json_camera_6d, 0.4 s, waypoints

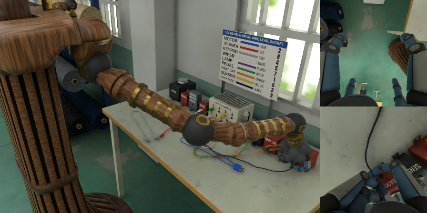R 598 273 1219, 29 74 61, 74 -58 35, 0, tips 0 33 124, 9 -1 163, -1 -29 69, -9 -1 163. L -572 -405 1879, 2 89 45, 99 4 -13, 195, tips 0 110 179, 110 0 179, 0 -110 179, -110 0 179. Base. Camera 1640, -2 -89 -45
{"right": {"position": [0.598, 0.273, 1.219], "rotation": [-0.611, -0.350, 0.710, 0.738, -0.576, 0.352], "gripper": 0.000, "thumb": [0.000, 0.033, 0.124], "index": [0.009, -0.001, 0.163], "middle": [-0.001, -0.029, 0.069], "ring": [-0.009, -0.001, 0.163]}, "left": {"position": [-0.572, -0.405, 1.879], "rotation": [0.136, -0.449, 0.883, 0.991, 0.042, -0.131], "gripper": 0.195, "thumb": [0.000, 0.110, 0.179], "index": [0.110, 0.000, 0.179], "middle": [0.000, -0.110, 0.179], "ring": [-0.110, 0.000, 0.179]}, "base": [0.000, 0.000, 0.000]}

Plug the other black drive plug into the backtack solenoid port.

{"right": {"position": [0.607, 0.270, 1.224], "rotation": [-0.625, -0.345, 0.700, 0.728, -0.581, 0.364], "gripper": 0.000, "thumb": [0.000, 0.033, 0.123], "index": [-0.004, 0.000, 0.153], "middle": [0.001, -0.026, 0.059], "ring": [0.004, -0.001, 0.152]}, "left": {"position": [-0.572, -0.405, 1.879], "rotation": [0.136, -0.448, 0.884, 0.990, 0.041, -0.131], "gripper": 0.195, "thumb": [0.000, 0.110, 0.179], "index": [0.110, 0.000, 0.179], "middle": [0.000, -0.110, 0.179], "ring": [-0.110, 0.000, 0.179]}, "base": [0.000, 0.000, 0.000]}
